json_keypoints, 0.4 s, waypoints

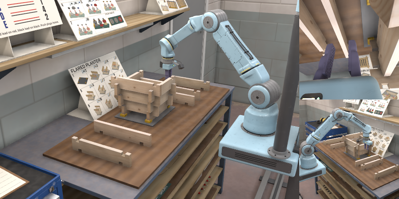R 613 -150 168, 0 1 -100, 0 100 1, 28. Base. Camera -176 1486 795, 45 -81 -39, -88 -48 0
{"arm": {"points": [612.8, -151.0, 288.1, 613.0, -174.1, 168.0, 612.8, -126.6, 168.2]}, "base": [0.0, 0.0, 0.000]}

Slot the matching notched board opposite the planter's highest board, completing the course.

{"arm": {"points": [603.1, -267.7, 199.9, 603.4, -291.0, 79.9, 603.2, -243.5, 80.0]}, "base": [0.0, 0.1, 0.000]}
